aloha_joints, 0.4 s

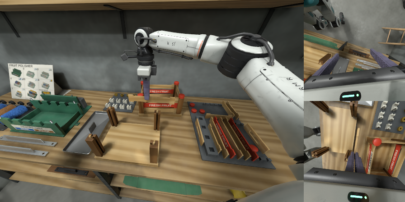R joints 109 21 -100 64 -73 95 -22, 565 -151 232, -1 0 -100, 90 -44 0, 5. L joints 148 68 -125 104 114 -105 33, 381 381 297, 0 0 -100, 0 100 0, 128. Torso joints 344. Base. Camera 152 -29 527, 75 -27 -60, -34 -94 0
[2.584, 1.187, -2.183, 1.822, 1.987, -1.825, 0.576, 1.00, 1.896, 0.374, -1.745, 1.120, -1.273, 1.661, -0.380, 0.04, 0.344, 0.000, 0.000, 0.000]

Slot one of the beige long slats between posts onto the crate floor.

[2.584, 1.187, -2.182, 1.822, 1.988, -1.825, 0.576, 1.00, 1.863, 0.131, -1.724, 0.909, -1.272, 1.659, -0.344, 0.00, 0.344, 0.000, 0.000, 0.000]
